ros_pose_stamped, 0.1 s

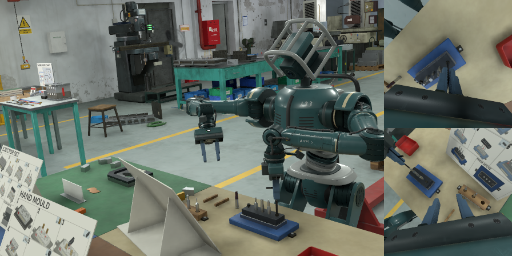R 420 -174 210, 39 48 -79, 76 -64 -1, 40. L 427 132 134, 0 0 -100, 77 64 0, 5. Base. Camera 1513 945 703, -65 -72 -23, -73 68 -9
right_pose: {position: {x: 0.4197, y: -0.1736, z: 0.2097}, orientation: {x: -0.858, y: -0.397, z: -0.294, w: 0.142}}
right_gripper: {position: 0.0404}
left_pose: {position: {x: 0.4269, y: 0.1320, z: 0.1339}, orientation: {x: -0.426, y: -0.905, z: -0.001, w: 0.002}}
left_gripper: {position: 0.0053}
base: {forward: 0.0000, left: 0.0000, turn_left: 0.000}

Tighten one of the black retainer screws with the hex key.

right_pose: {position: {x: 0.4199, y: -0.1736, z: 0.2094}, orientation: {x: -0.858, y: -0.397, z: -0.294, w: 0.142}}
left_pose: {position: {x: 0.4269, y: 0.1320, z: 0.1342}, orientation: {x: -0.221, y: -0.975, z: 0.000, w: 0.002}}
left_gripper: {position: 0.0001}
base: {forward: -0.0001, left: 0.0000, turn_left: 0.000}
